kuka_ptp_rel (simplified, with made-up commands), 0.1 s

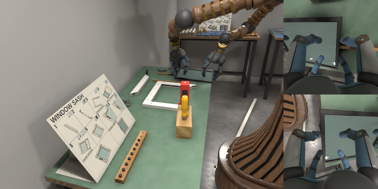R joints 59 50 -125 129 23 -88 113, 448 -80 25, 28 6 -96, 82 -53 21, 86, tips 0 -54 180, 52 0 179, 0 52 179, -55 -3 179. L joints 13 75 -109 72 92 -72 -65, 659 -34 35, -20 -3 -98, 56 82 -14, 85, tips 0 53 179, 52 0 179, 0 -51 179, -54 2 179. Torso joints 467. Base. Camera 83 1424 653, 48 -74 -46, -85 -52 -6

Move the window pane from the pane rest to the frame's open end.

R: GRIP(82.8)
L: GRIP(82.9)
L: SET_thumb({thumb_x 0.0, thumb_y -0.5, thumb_z -1.0})
